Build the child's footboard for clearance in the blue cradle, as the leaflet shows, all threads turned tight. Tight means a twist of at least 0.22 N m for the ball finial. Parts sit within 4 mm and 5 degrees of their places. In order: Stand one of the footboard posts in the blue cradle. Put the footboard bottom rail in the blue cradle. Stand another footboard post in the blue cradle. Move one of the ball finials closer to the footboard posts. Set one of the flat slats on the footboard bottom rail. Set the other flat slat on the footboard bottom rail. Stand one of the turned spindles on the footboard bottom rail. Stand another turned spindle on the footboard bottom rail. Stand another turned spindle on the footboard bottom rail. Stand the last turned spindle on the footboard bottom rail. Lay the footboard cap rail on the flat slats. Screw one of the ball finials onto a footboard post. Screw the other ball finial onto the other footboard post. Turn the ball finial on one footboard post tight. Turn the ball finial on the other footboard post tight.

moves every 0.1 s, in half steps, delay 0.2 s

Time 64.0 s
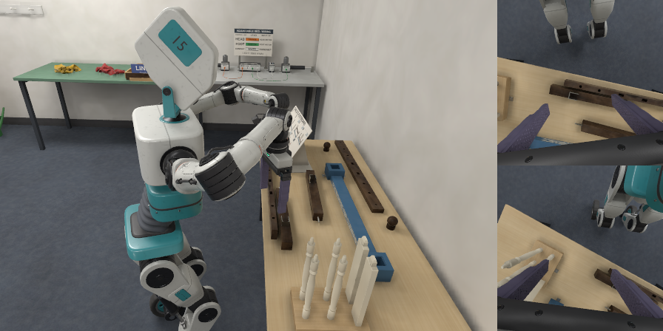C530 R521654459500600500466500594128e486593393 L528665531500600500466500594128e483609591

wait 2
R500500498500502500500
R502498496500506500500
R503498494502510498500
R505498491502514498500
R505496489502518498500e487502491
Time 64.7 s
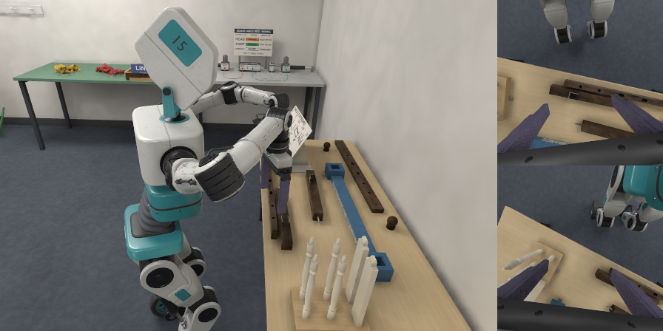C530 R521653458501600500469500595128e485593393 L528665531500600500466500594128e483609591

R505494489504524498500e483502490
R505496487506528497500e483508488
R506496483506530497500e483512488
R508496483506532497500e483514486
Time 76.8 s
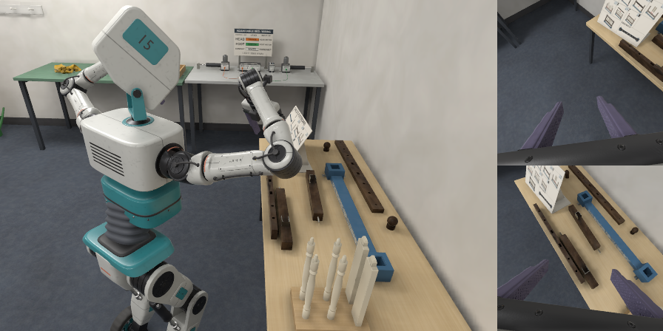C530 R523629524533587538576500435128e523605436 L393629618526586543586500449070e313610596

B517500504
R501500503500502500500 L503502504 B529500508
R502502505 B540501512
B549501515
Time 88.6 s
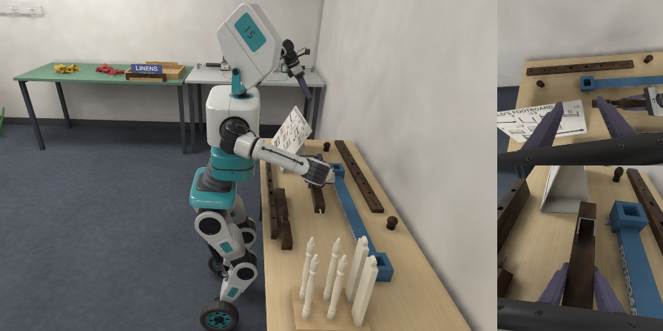C530 R590729597505576564600500492045e560645491 L579629655550587504508500400070e512610708

R522450418473500504500e500432482
R525452414471500505500
R525454410469502504500
R528450411469500504500
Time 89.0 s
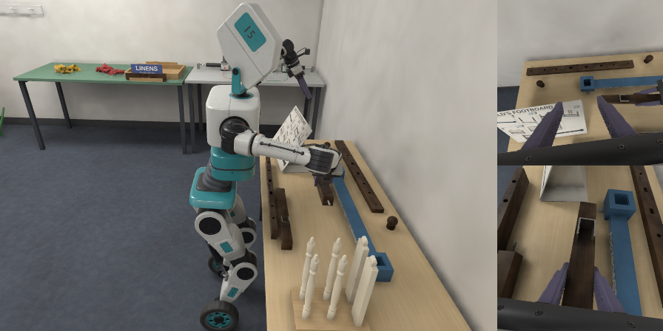C530 R595718582504587550600500491045e561630486 L579629655550587504508500400070e512610708

R525454410469500504500
R527452409469500504500
R526450407467500505500
R527450409466500503500
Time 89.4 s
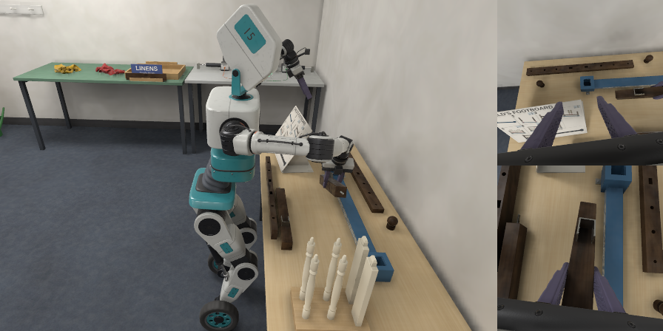C530 R600708562501596527600502490045e559619485 L579629655550587504508500400070e512610707

R525452410468500502500e500460513
R523454411468498502500e500464513
R523456411468498502500e499468516
R525460410468498502500
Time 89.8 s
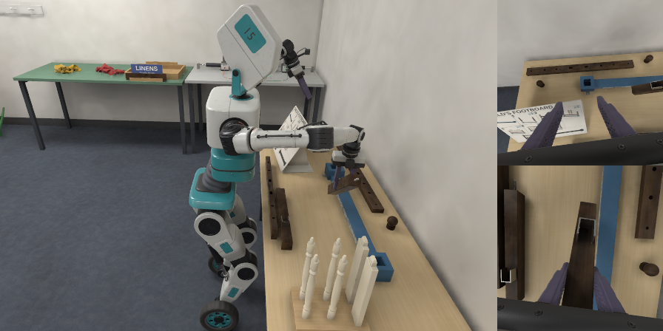C530 R606697542498600503599502490045e558611486 L579629655550587504508500400070e512610708

R527458409468498502500
R525460405468496502500
R524464404467496501500
R524466404467496501500
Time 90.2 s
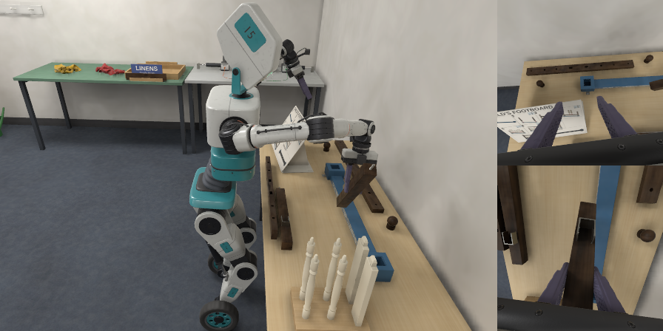C530 R611688522496598478600502491045e558605489 L579629655550587504508500400070e512610708

R525468401467496501500
R526472398469496500500
R526476398469496500500
R524480399468496498500e503514492
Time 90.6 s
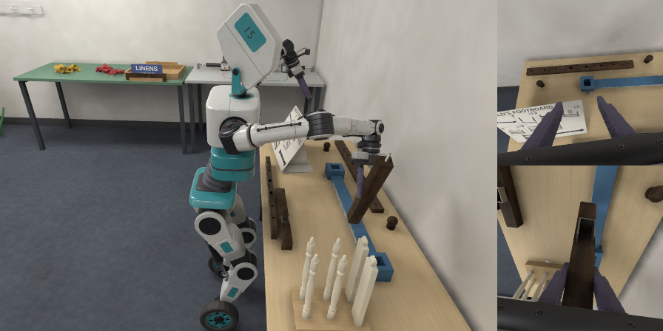C530 R617681500496589455600502494045e558604491 L579629655550587504508500400070e512610708

R524484404468496498500
R522492413473496500500e505526491
R518502431478496500500e505528491
R511510455486498498500
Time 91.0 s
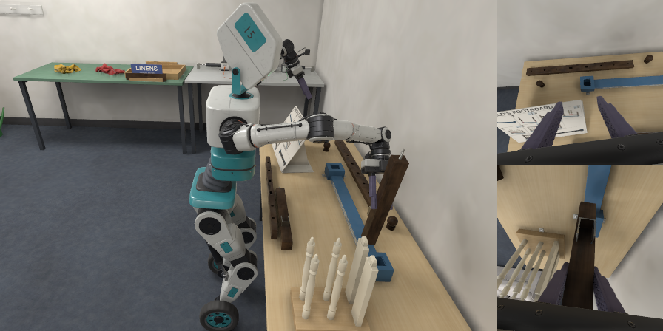C530 R622677477497576434600500496045e559606490 L579629655550587504508500400070e512610708

R507512477493500499500
R501508493
R500504500
hold
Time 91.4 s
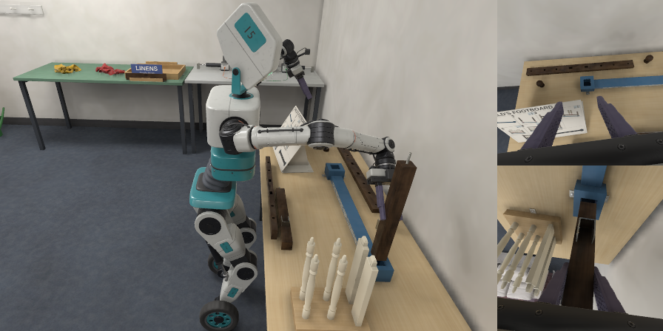C530 R625679466498568426600500498045e560611489 L579629655550587504508500400070e512610708

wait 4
R499496503
hold
hold
hold
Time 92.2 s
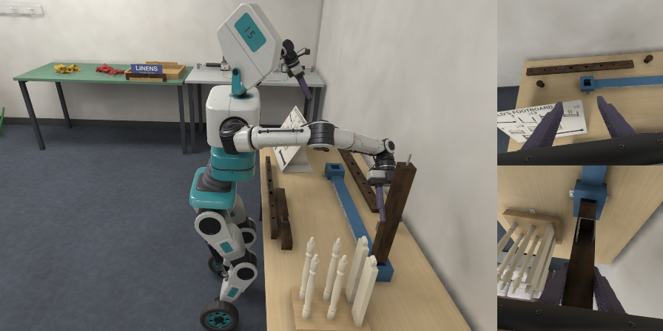C530 R625680466498567426600500498045e560611489 L579629655550587504508500400070e512610708

R500500500
R501502502497498499500
R501506502e500510496
R501506502e501516493
R500508500
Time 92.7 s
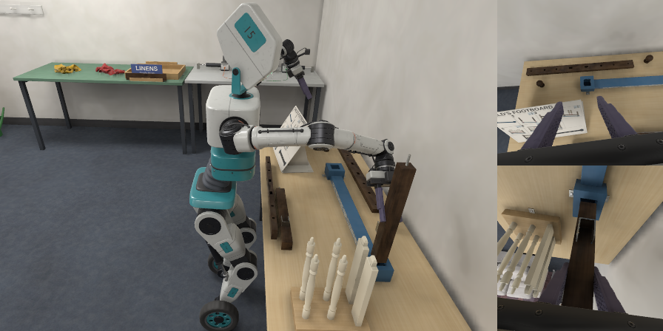C530 R625680466499567425600499499045e560612489 L579629655550587504508500400070e512610708

R500508500
R499508503
R498508501
R500508500
